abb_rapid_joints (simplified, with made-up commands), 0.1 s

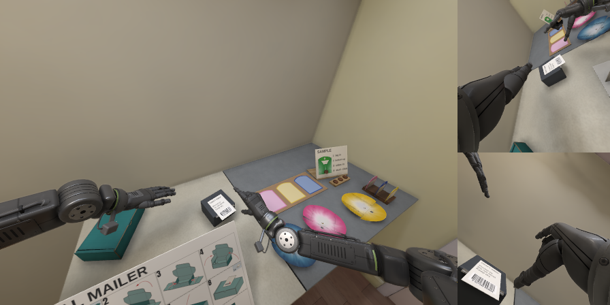R joints 41 54 -79 114 107 36 -54, 520 -88 977, 72 47 -50, 42 28 86, 61, tips 13 -11 103, 13 89 104, 5 37 63, -8 34 56, -18 33 50. L joints 103 73 -113 125 78 -37 14, 465 203 1017, 7 -7 -99, -73 68 -10, 25, tips 46 -87 62, 23 -120 81, 4 -129 86, -14 -121 82, -33 -104 72. Torso joints 762. Base. Camera 142 -8 1452, 83 -8 -55, -10 -100 0
T_ROB_R: MoveAbsJ [41.0,54.3,-78.8,114.3,107.5,35.8,-53.5], v10, fine, tool0;
T_ROB_R: g_MoveTo 60.8;
T_ROB_R: Set_thumb [13.2,-10.6,103.1];
T_ROB_R: Set_index [13.1,89.0,103.8];
T_ROB_R: Set_middle [4.7,36.7,62.7];
T_ROB_R: Set_ring [-8.1,34.0,55.6];
T_ROB_R: Set_little [-18.0,32.6,50.1];
T_ROB_L: MoveAbsJ [103.2,72.8,-112.6,124.7,78.1,-37.5,13.6], v10, fine, tool0;
T_ROB_L: g_MoveTo 24.8;
T_ROB_L: Set_thumb [46.2,-87.3,62.1];
T_ROB_L: Set_index [22.6,-120.2,81.4];
T_ROB_L: Set_middle [3.8,-129.1,85.8];
T_ROB_L: Set_ring [-14.4,-121.4,81.6];
T_ROB_L: Set_little [-33.5,-103.5,71.5];
Set_torso [762.4];
Set_base [0.0,0.0,0.0];

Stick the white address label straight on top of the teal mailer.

T_ROB_R: MoveAbsJ [40.0,53.8,-79.2,113.7,105.7,36.5,-52.8], v40, fine, tool0;
T_ROB_R: g_MoveTo 48.5;
T_ROB_R: Set_thumb [12.2,0.4,104.1];
T_ROB_R: Set_index [12.1,78.0,104.8];
T_ROB_R: Set_middle [4.7,36.7,62.8];
T_ROB_R: Set_ring [-8.1,33.9,55.1];
T_ROB_R: Set_little [-17.4,32.7,49.3];
T_ROB_L: g_MoveTo 25.0;
T_ROB_L: Set_thumb [46.2,-87.2,62.2];
T_ROB_L: Set_index [22.7,-120.4,81.3];
T_ROB_L: Set_middle [3.7,-128.5,86.3];
T_ROB_L: Set_ring [-14.3,-120.8,82.4];
T_ROB_L: Set_little [-33.1,-102.9,72.0];
Set_base [-0.1,0.0,0.0];
